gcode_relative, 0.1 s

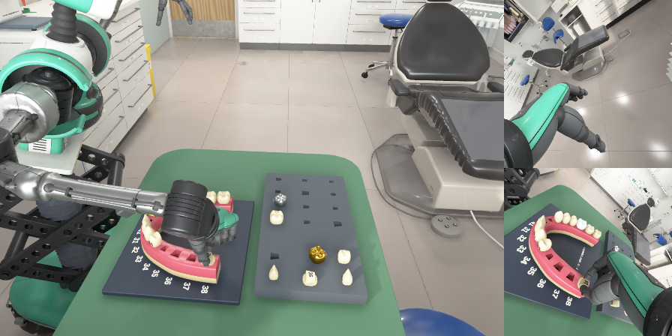R 393 -565 70, 0 0 -100, 41 91 0, 3, tips 15 34 124, 16 58 125, 7 45 63, -10 42 56, -22 42 51. L 407 436 277, 0 0 -100, -100 0 0, 96, tips 15 12 123, 21 -106 124, 4 -106 125, -13 -107 122, -28 -104 102. Base. Camera 365 -1063 584, 18 82 -55, 97 -22 -1

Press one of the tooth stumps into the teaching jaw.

T1 G91 G1 X0.2 Y-0.2 Z3.5 A0.0 B0.0 C0.0 S0.0
